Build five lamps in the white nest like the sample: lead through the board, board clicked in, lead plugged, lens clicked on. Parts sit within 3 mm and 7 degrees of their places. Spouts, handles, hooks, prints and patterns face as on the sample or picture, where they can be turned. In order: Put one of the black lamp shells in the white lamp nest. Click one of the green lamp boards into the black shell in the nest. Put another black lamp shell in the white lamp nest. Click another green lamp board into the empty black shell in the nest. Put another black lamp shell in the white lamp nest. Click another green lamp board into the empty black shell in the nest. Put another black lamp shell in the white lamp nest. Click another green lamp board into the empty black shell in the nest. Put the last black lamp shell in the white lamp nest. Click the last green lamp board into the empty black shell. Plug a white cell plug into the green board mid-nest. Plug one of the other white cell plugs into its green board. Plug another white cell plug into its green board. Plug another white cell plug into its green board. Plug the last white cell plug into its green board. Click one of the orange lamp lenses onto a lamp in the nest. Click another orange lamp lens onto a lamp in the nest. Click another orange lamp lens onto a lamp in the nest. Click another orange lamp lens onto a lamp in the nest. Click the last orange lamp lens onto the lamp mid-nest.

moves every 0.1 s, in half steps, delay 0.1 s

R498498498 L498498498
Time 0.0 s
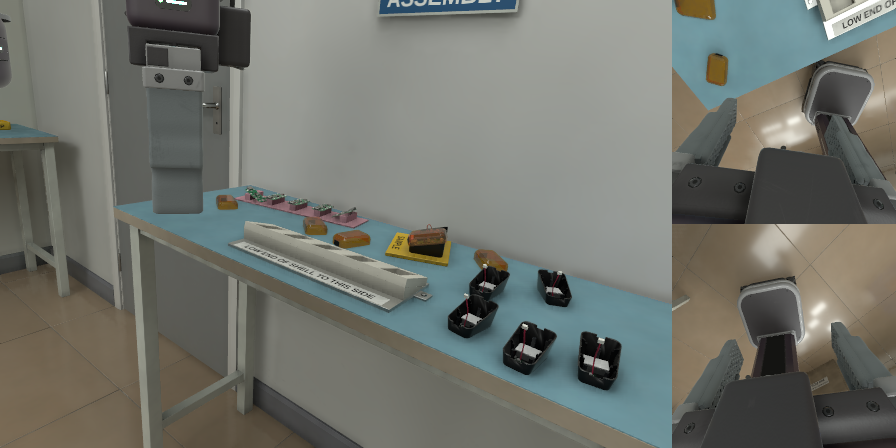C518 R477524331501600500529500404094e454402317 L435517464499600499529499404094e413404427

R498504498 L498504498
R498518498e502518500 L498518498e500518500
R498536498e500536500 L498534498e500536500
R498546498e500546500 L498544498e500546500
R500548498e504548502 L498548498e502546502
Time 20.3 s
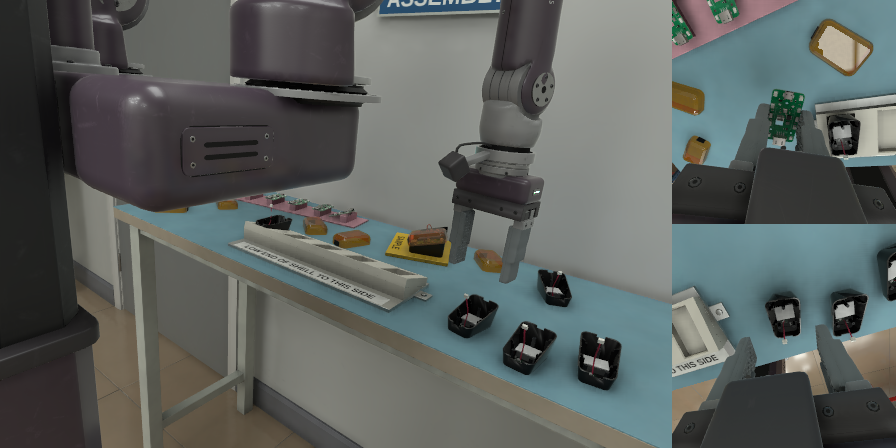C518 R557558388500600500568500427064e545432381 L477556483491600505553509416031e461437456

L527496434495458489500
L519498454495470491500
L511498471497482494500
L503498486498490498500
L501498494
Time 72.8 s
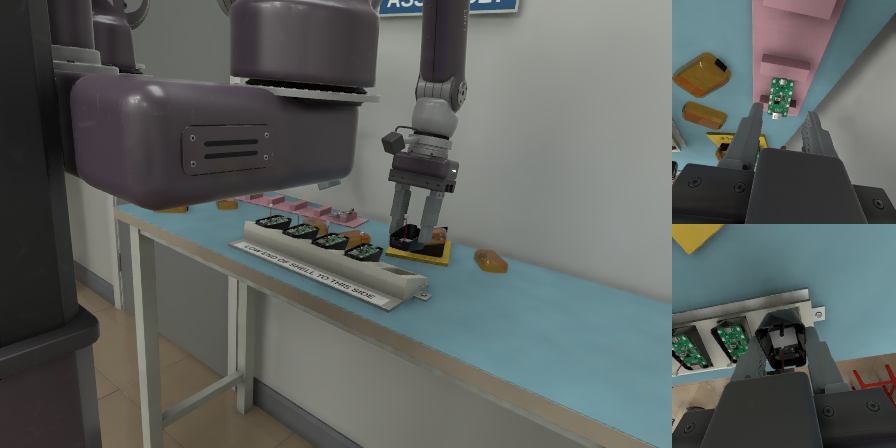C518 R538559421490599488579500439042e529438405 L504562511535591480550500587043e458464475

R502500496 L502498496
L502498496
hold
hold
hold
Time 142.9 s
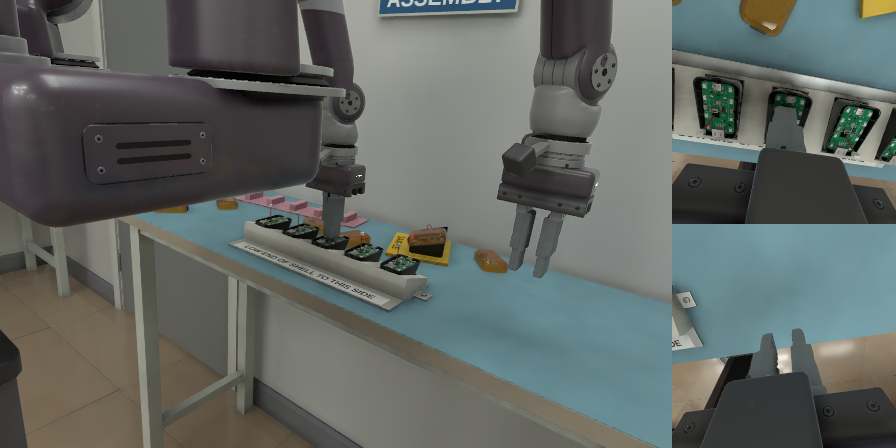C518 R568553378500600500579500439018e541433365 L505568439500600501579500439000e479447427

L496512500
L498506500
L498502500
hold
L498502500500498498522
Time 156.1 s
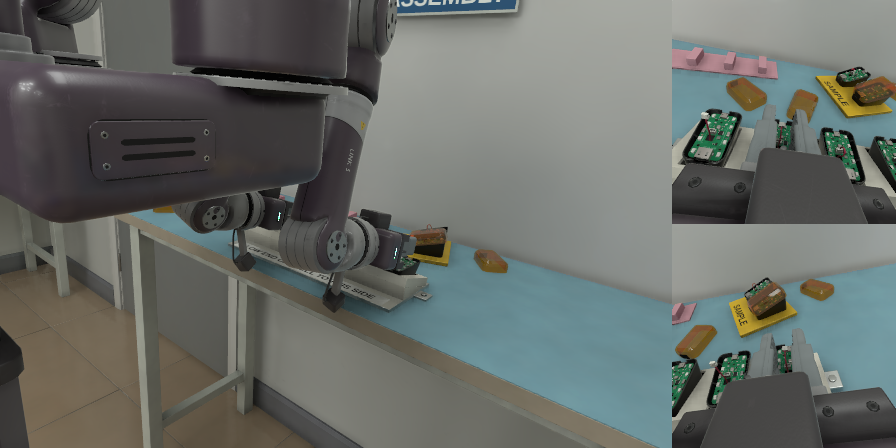C518 R535561419560522577579500439018e507483394 L492561450559522577579501439018e476482408

hold
hold
R498498498500500500482 L498498500500500500482
hold
hold
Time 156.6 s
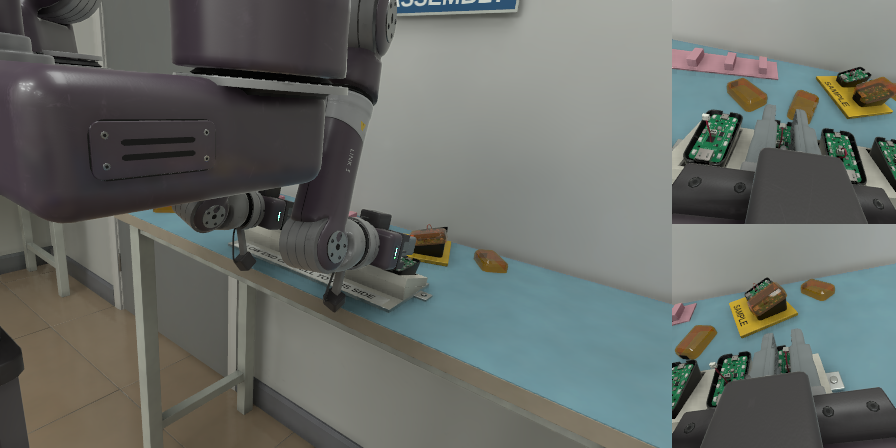C518 R535561419560522577579500439005e507483394 L492561451559523577579501439006e476482409

hold
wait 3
R498500500489500509500 L500498500489500507500
R500500502478500518500 L502500500476500516500
R500502502469500525500 L500500500467500525500
R500502500465500528500 L500502500461502528500
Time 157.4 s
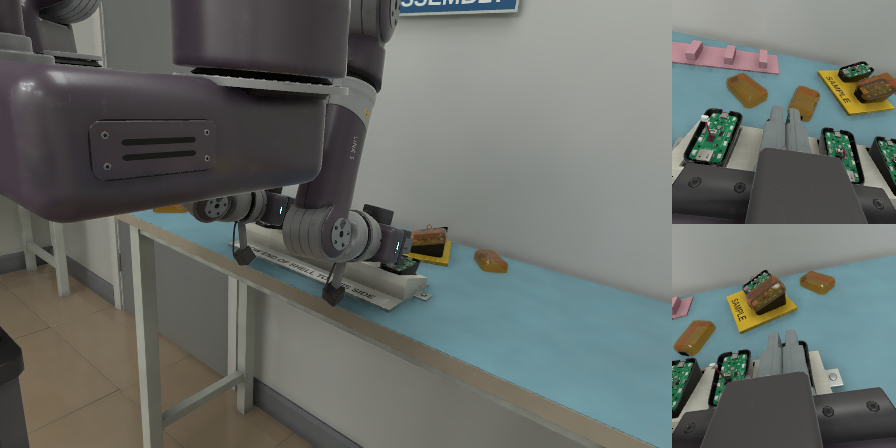C518 R536561420557535574579500439005e509473395 L492561451557535574579500439005e476472412

R498502498464498532500 L500502500455506523500
R498502498464496536500 L500502500454508517500
R498504500464496536500 L498502500452510515500
R498504498464496536500 L498504500452510517500
R498504498464498534500 L498504500454508521500
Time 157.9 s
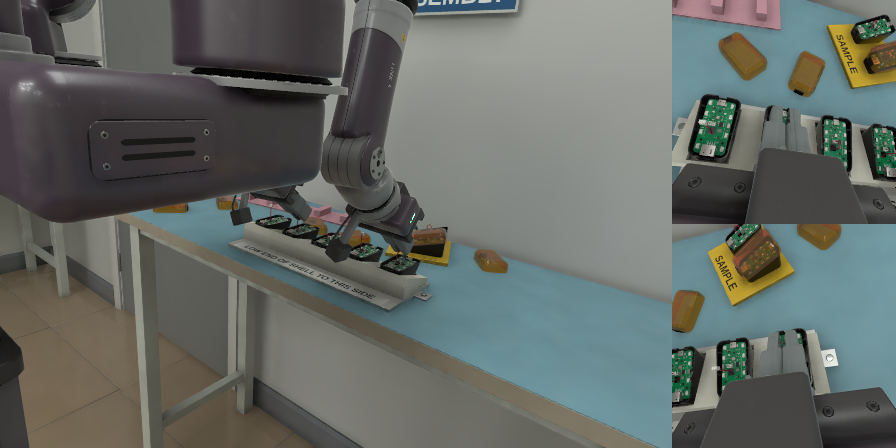C518 R536562419542568560580504440005e515455393 L492562451551568552577491437005e470455424

R498504498462498532500 L498504498457506528500
R498506498459498530500 L498506498462504536500
R500506498457500528500 L498506498468502541500
R498506498455500527500 L500506498469500543500
R498506500457500526500 L500506498471500543500
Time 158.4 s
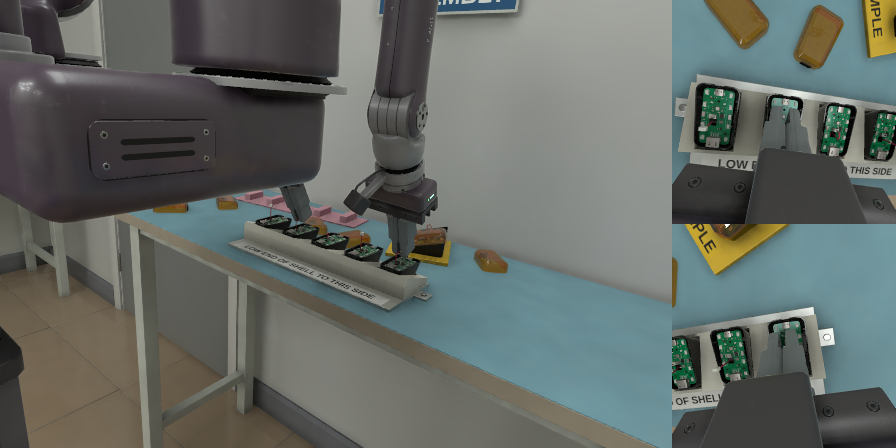C518 R536564419516595527579504439005e520441392 L492564450527595518578490438005e466441433

R498506500457500526500e507504513 L500508500472500541500e530512521
R496506500459500526500e517524528 L498508498472500539500e520510516
R496504498468500521500e514516520 L498506496475500530500e522528520
R496504498478500516500 L498504496480500520500
L498502498489500509500
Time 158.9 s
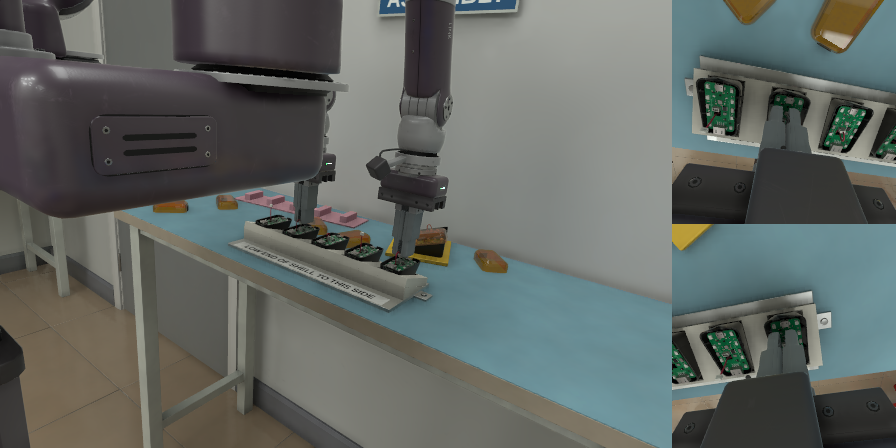C518 R536565419495600493579500439005e523446397 L492566451495600494579501439005e471446437

hold
R498498498500500500500
hold
hold
R498504498 L498502498
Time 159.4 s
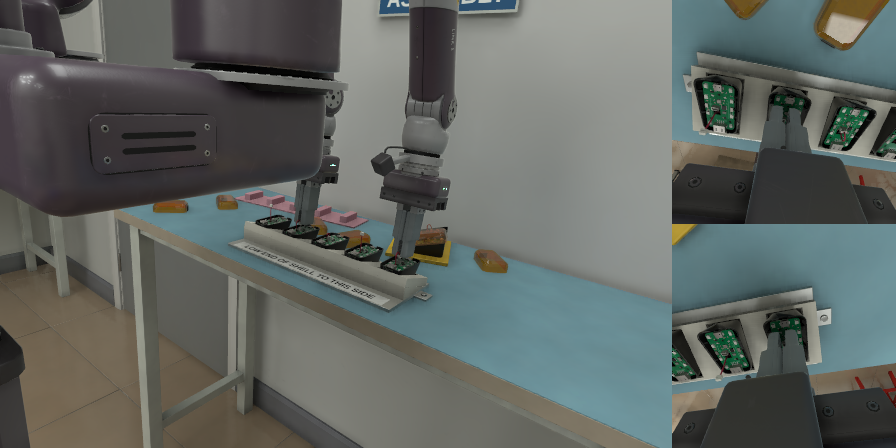C518 R536566419493599490579500439005e524447398 L492567450492599491579501439005e472446438

R498506498 L498504498
R498508498 L498506498
R500506500 L498506500
R500504500
hold
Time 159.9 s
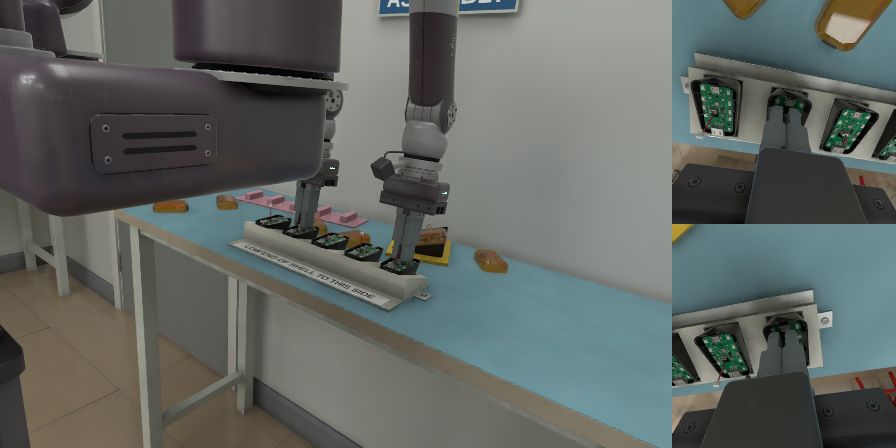C518 R536567419493599490579500439005e524448398 L492568450492599491579501439005e472448438

hold
R498502498
L498498498
hold
R498502498500500500510 L498500498500500500510
R498502498500500500506 L498500498500500500506
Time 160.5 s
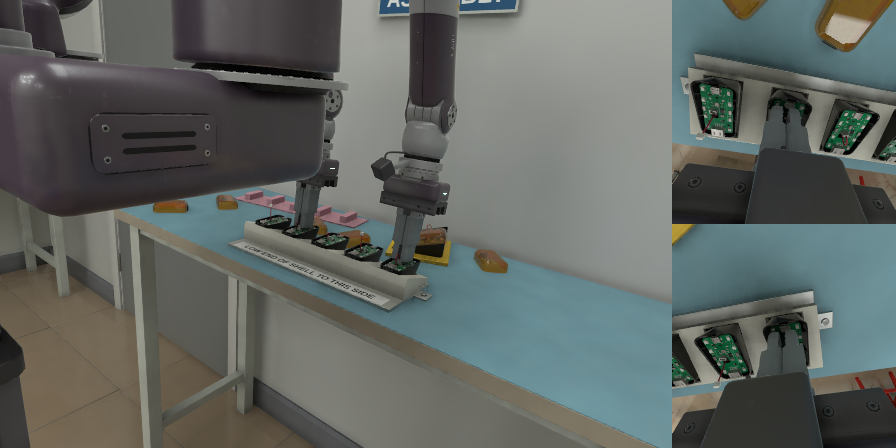C518 R536568419493599490579500439005e524448398 L492568450492599491579501439005e472448438

hold
hold
R498502496500500498500
R496498496507500495500 L498494498507500495500
R495492493513500491500 L496490496511500489500
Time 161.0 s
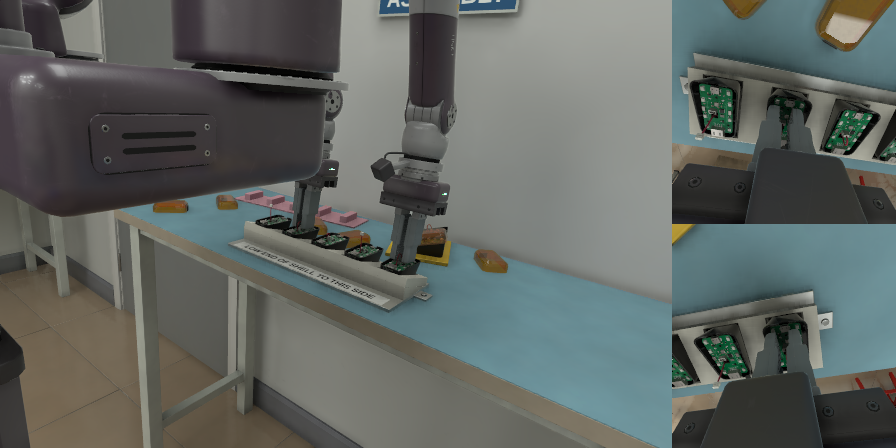C518 R536568419494599491579500439011e524448398 L492568450493599491579501439011e472448438

R495490493513500489500 L496488496513500489500
R496490496511500491500 L496490496511500491500
hold
R498496500502500498500
R500498500
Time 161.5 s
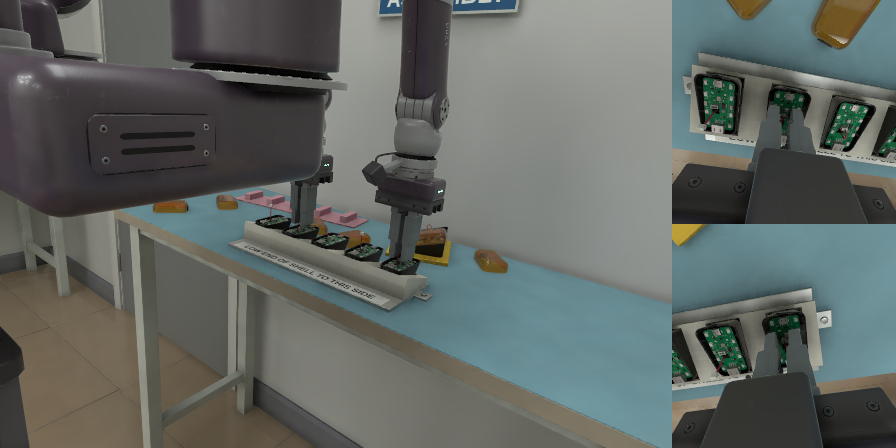C518 R535566418500600500579500439011e522444396 L491566450500600500579500439011e471444436

hold
hold
hold
L496498498
hold
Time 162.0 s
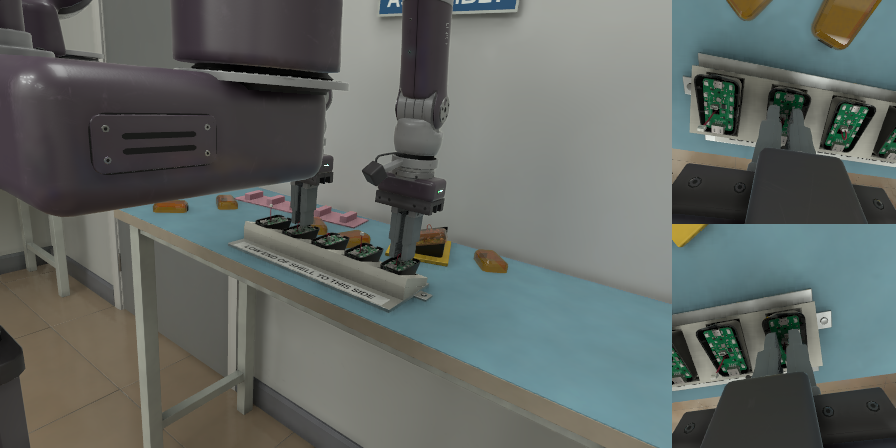C518 R535566418500600500579500439011e522444396 L491567450500600500579500439011e471444436

hold
hold
R504500504507500495500 L502500504
R509502511513500491500 L507502511
R507504511517500490500 L507506511
R503506506515500492500 L505508507
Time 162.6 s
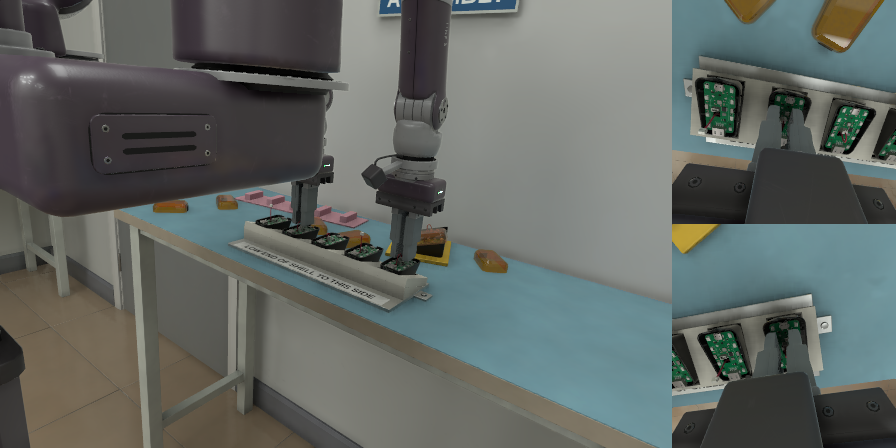C518 R536567419503600505579501439011e522444395 L492567451500600500579500439011e471444436

R502504502509500495500 L502504502
hold
hold
R498498498502500500489 L498500500502500500489
hold
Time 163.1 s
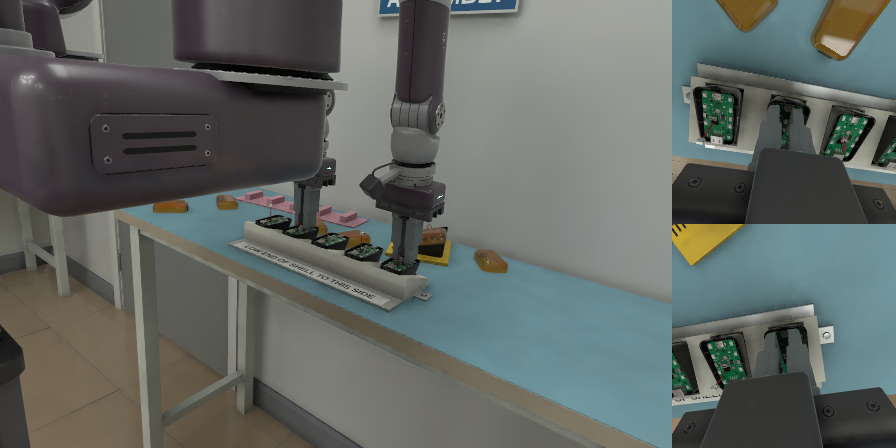C518 R537568420507599512579502439011e522445395 L492568452500600500579500439011e471446437

R498498500500500500500
R498498500
L498498498
hold
hold
hold
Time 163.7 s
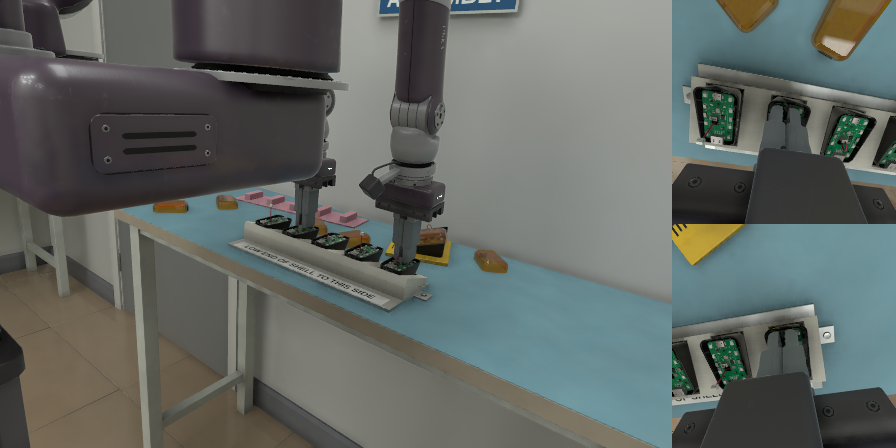C518 R537568420507599512579502439005e522445394 L492568452500600500579501439005e471446437

R496496498487500507500 L498494498498500500500
R494494495474500515500 L496490496498500502500
R495494493472500519500 L494492495498500504500
R493498493476500516500 L495494493498500504500
R494498495487500509500 L497496494498500502500
